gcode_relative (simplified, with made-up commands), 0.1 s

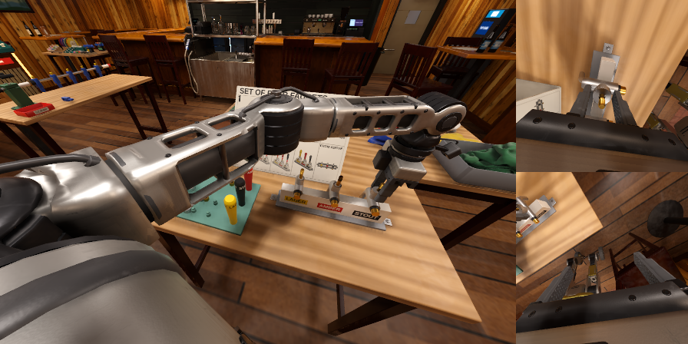R 377 -282 310, 0 0 -100, 0 -100 0, 110. L 535 -43 117, 1 0 -100, -95 -30 -1, 39. Base. Head 34 42. Camera 109 47 455, 61 42 -67, 57 -82 0

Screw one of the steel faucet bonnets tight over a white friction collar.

T2 G91 G1 X0.0 Y0.0 Z0.0 A0.1 B0.0 C11.5 S38.6
